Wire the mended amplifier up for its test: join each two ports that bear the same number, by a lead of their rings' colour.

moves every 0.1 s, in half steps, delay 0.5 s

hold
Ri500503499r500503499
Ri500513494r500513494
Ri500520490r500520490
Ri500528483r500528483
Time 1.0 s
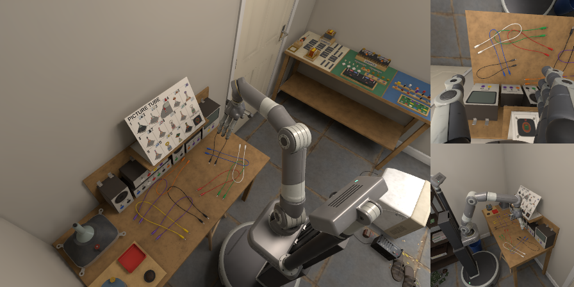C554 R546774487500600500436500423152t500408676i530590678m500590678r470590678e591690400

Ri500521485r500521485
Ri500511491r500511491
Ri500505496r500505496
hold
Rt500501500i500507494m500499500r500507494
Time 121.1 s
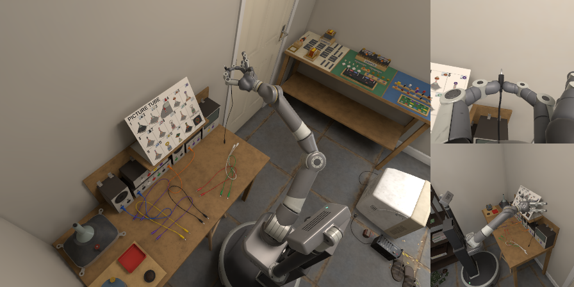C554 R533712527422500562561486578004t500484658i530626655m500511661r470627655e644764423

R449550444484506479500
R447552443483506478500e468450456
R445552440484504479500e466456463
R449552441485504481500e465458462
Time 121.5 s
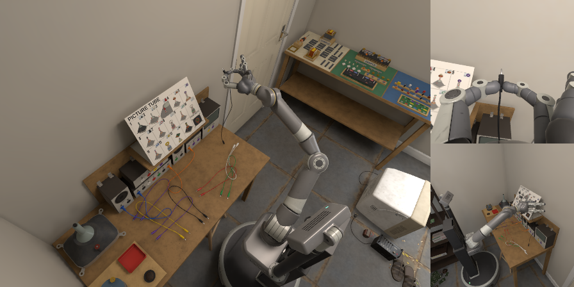C554 R531714524422502562561487578004t500484658i530626655m500511661r470627655e646761420

R449554441485504484500
R452560441491502490500
R456566443495502494500
R461570446496502496500
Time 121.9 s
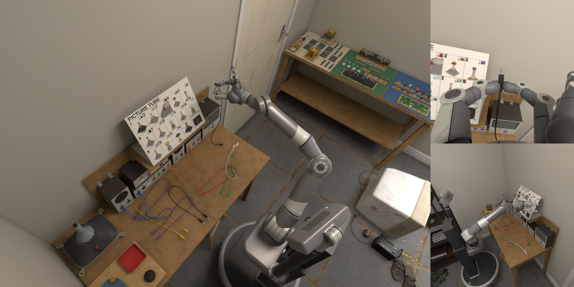C554 R519727510426520564562486577004t500484658i530626655m500511661r470627655e642750408

R461574449496502493500
R465578453496504493500
R467580455493504493500e462476459
R467580455492504491500e459480464
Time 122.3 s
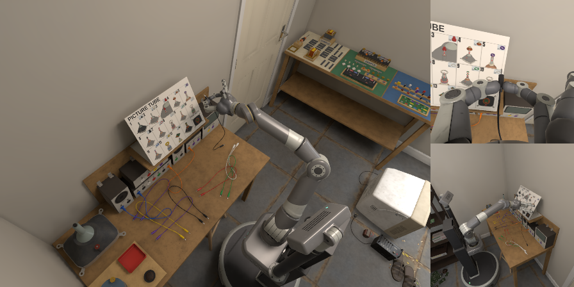C554 R508740496430534563563487577004t500484658i530626655m500511661r470627655e635741400

R468580459492504491500e451480461
R468580456492506491500e445480461
R468580456492506491500
R468580459492504491500
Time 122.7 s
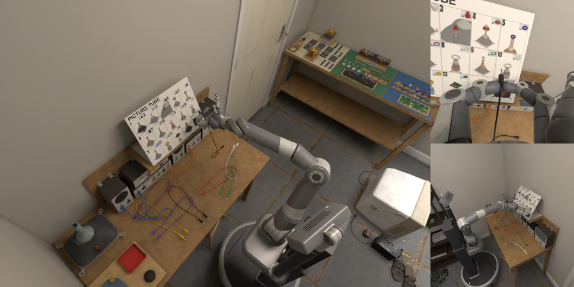C554 R500754486433538564564486576004t500484658i530626655m500511661r470627655e629735388

R468580462492502491500
R474560469493502493500
R483538478495502494500
R488530484
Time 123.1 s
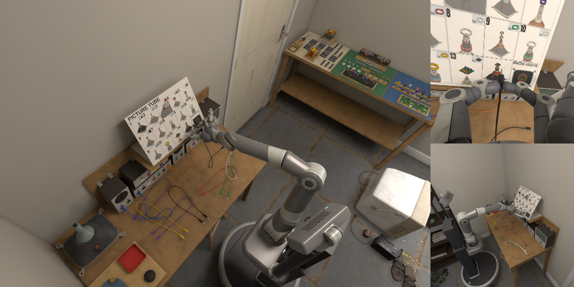C554 R493772477438545564566486574004t500484658i530626655m500511661r470627655e618730379

R488530487496500496500
R485532484496500496500e501506531
R482544481495502494500e503510551
R476560473493502493500e501516572
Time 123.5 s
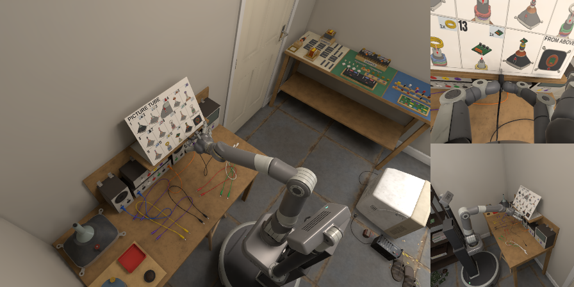C554 R486791467443553563568486572004t500484658i530626655m500511661r470627655e604728371

R467568467493502493500r500499501e491520579
R466574466492502491500e477522573
R470564470493502493500e471520554
R484534485
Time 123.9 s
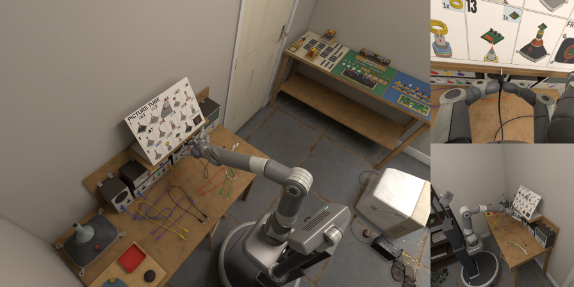C554 R483798464445557562568487572003t500483659i530626655m500510660r470627655e602728373

hold
Rr500501500
hold
R500500500t500495502i500499501m500495496r500498501
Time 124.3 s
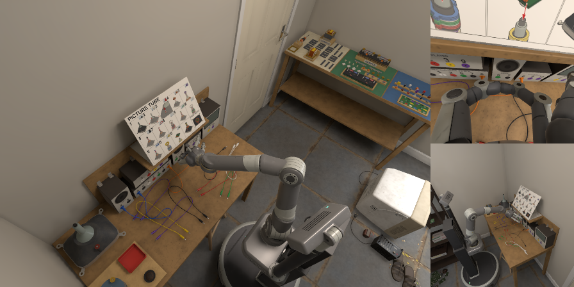C554 R477813457450563559568486572000t500487656i530626655m500504656r470626655e599732389

Rt500488503m500518504
R501498499m500519504r500501499
R506494495t500493500
R512486489
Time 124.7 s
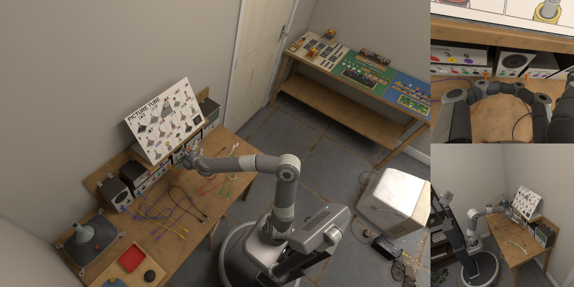C554 R475817455451564559568486572000t500487656i530626655m500504656r470626655e597733392

R519472480r500503497
R524466473m500501500
R519472477m500499500
R513482485t500501500m500499500r500503497e503488453
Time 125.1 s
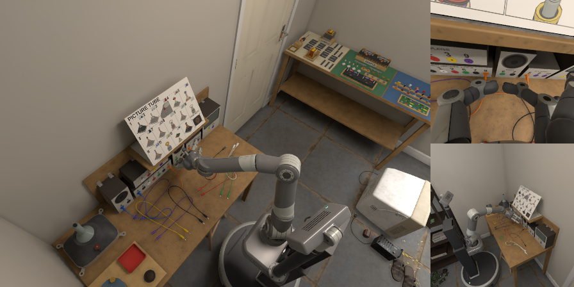C554 R475817455451564559568486572013t500479658i530625656m500515659r470621660e597733392

R512486489e500492456
R510486488e503494465
R510486488e509496478
R510486491e515498489
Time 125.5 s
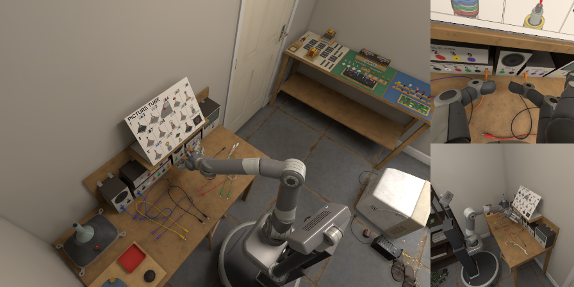C554 R479811451451564559568486572023t500476657i530625656m500522660r470623659e600730382

R512486489e518500499
R509490492e514500503
Re507500502
hold
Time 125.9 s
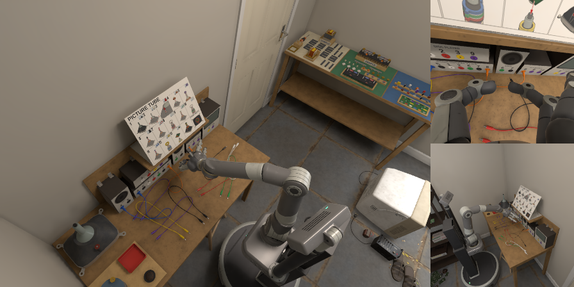C554 R481808448451564559568486572021t500476657i530625656m500521660r470622659e601728372

hold
hold
R501512507499500499500t500499501m500501500
R502522517497498497500
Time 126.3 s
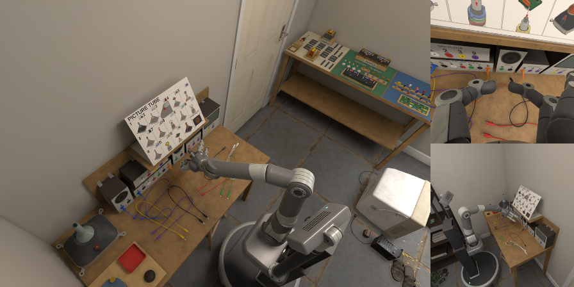C554 R484805446451564559568486572021t500477657i530625656m500521660r470622659e604728371

R502526520496496496500e490502512
R503526521496496496500e504506543
R505528523496496496500e509510554
R503528521496496496500e506510551
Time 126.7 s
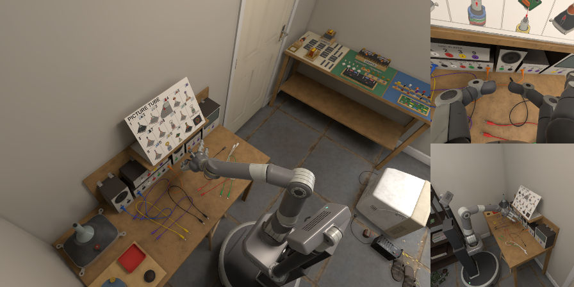C554 R484805446451565559568486572021t500477657i530625656m500521660r470622659e605728371

R503532524494496497500e503512551
R508554541493494493500
R512578560491492490500
R513592570489490488500
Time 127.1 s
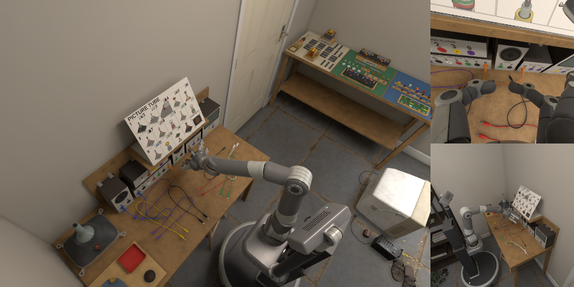C554 R485811449452567556566486574023t500476658i530625656m500522660r470622659e602728374

R511592568489488488500
R509586560489488488500
R506576554491490490500e498556583
R501556537496494493500e495542556
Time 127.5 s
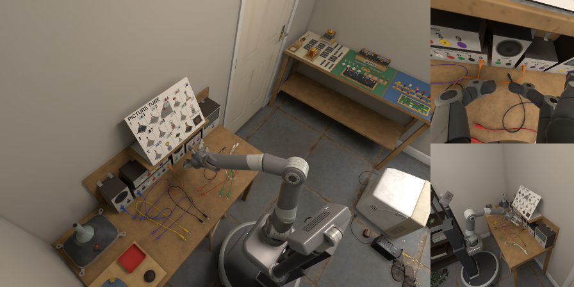C554 R486822458453573550562486577023t500476658i530625656m500522660r470622659e603731387

R498536518
R495514507
R499502501500500500500
hold
